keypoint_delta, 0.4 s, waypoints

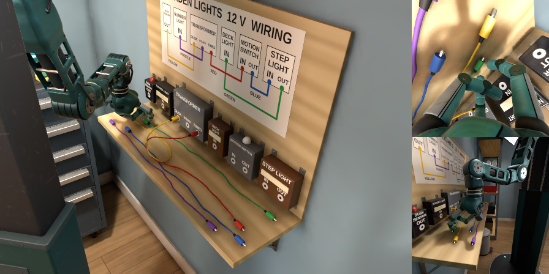R -206 661 1103, 43 81 41, 59 -59 55, 35, tips 0 30 106, 20 12 152, -20 12 152. Base. Camera 690, 2 56 83, 100 -3 0

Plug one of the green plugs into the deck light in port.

R536497473466495531431498545t500500500i500499500m501499500 B500500500
